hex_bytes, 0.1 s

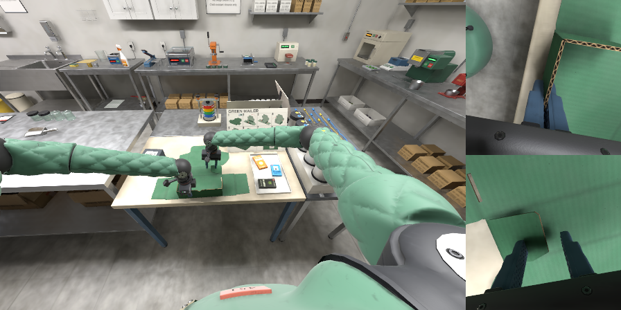R -134 735 658, -9 99 -5, -99 -9 -6, 43. L -227 726 452, 0 100 0, -7 0 100, 3. Base. Camera 769, 0 69 72, 100 0 0

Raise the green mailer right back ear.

80779979284C8BB817B05800800800800800800FFF800800800
